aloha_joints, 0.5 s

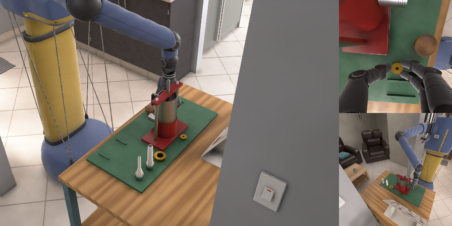R joints 92 20 -123 91 -57 0 -19, 774 -68 908, 1 0 -100, -100 -2 -1, 20, tips 0 -21 175, 15 22 177, -15 22 177. Torso joints 895. Base. Camera 1561 -1261 2030, -42 65 -63, 82 58 5
[1.604, 0.341, -2.148, 1.596, -1.001, 0.000, -0.337, 0.13, 0.000, -0.021, 0.175, 0.015, 0.022, 0.177, -0.015, 0.022, 0.177, 0.895, 0.000, 0.000, 0.000]

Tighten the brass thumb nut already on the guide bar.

[1.800, 0.347, -2.182, 1.710, -1.016, 0.122, -0.769, 0.04, 0.000, -0.005, 0.169, 0.015, 0.009, 0.173, -0.015, 0.008, 0.173, 0.894, 0.000, 0.000, 0.000]
